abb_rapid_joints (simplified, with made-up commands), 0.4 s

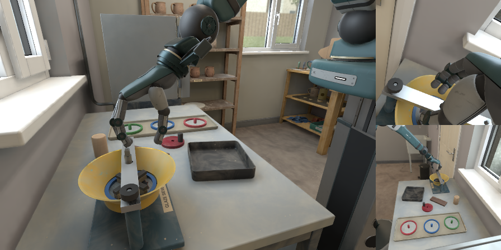R joints -28 48 87 5 25, 656 343 1037, -3 28 -96, 99 13 1, 40, tips 15 19 124, 24 74 125, 6 74 125. Torso joints 774. Camera 564 688 1198, 2 -93 -36, -100 -2 -1
MoveAbsJ [-27.5,48.1,86.9,4.8,25.5], v10, fine, tool0;
g_MoveTo 39.7;
Set_thumb [15.1,19.5,123.8];
Set_index [23.9,74.0,125.4];
Set_middle [6.4,74.3,125.0];
Set_torso [773.6];

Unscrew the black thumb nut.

MoveAbsJ [-31.8,54.2,75.7,9.1,30.2], v200, fine, tool0;
g_MoveTo 39.9;
Set_thumb [15.2,19.0,123.8];
Set_index [23.9,74.8,125.2];
Set_middle [6.3,74.2,124.8];
